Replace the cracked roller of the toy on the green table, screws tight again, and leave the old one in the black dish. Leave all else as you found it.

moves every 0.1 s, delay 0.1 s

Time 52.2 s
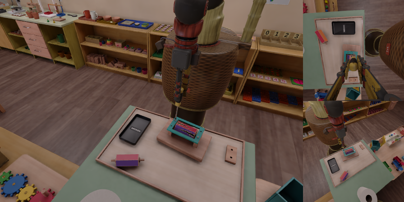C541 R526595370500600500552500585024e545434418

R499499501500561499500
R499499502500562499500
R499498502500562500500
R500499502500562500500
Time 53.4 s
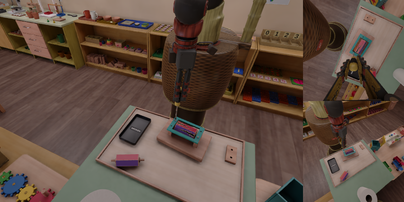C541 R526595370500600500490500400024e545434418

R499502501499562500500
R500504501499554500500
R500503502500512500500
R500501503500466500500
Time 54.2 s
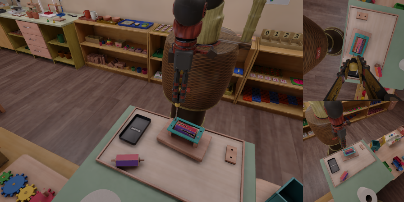C541 R526596371501600500490500400024e544435417

R499502501500437501500
R499502502500436501500
R499502502499436501500
R500501502499437500500
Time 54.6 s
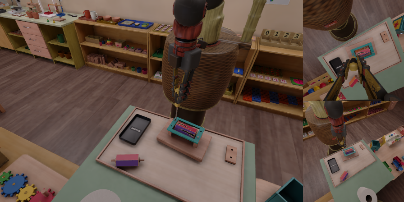C541 R526596371500600500572500431024e544435417

R500501502500437500500
R500501501500437500500
R500501502500437500500
R500501502500437500500
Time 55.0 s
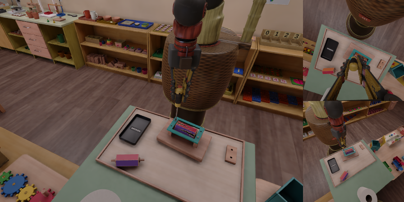C541 R526596370501600500599500513024e544435417

R500501502500436501500
R500501502500436501500
R500501502500437500500
R499501502500437500500
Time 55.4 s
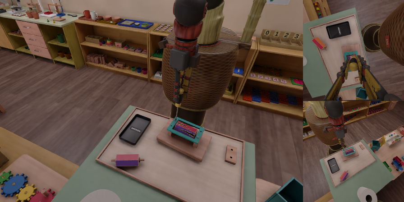C541 R526596370500600499551500586024e545435417

R499501502500437500500
R500501503500437501500
R500501503500437501500
R500501502500441501500
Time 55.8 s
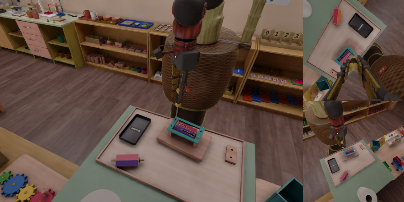C541 R526596370501600500465501594024e544435417

R499501502500461501500
hold
hold
hold
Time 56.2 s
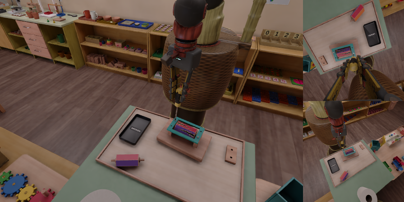C541 R526597371500600500428500569024e544435417

R500498501
R500496501
R500495501
R500495501
hold
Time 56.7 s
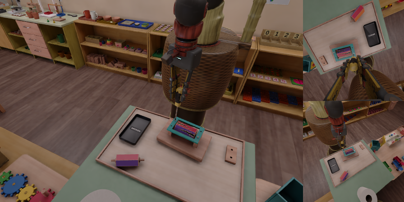C541 R526596371500600500428500569024e545435418

R500500501
R500503501
R500504501
R500499501
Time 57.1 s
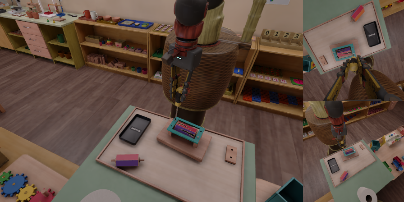C541 R526596371500600500428500569024e545435417

R500497501
hold
hold
hold
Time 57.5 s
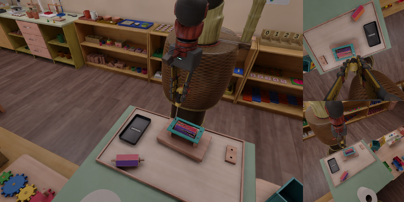C541 R526596371500600500428500569024e545435417

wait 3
R499498502
R499497501
R498498500
R498500499
